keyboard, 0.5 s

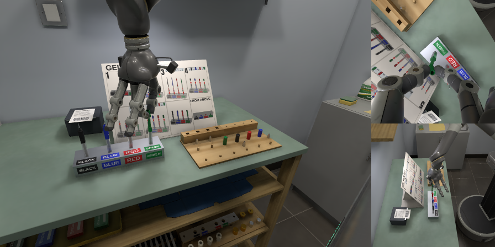R -109 225 515, 4 99 11, -38 11 -92, 5, tips 0 -17 175, 30 125 157, 0 11 178, -30 125 157. Camera 389, 1 46 89, 100 -3 0

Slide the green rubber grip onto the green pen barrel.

> d1 f7 x5
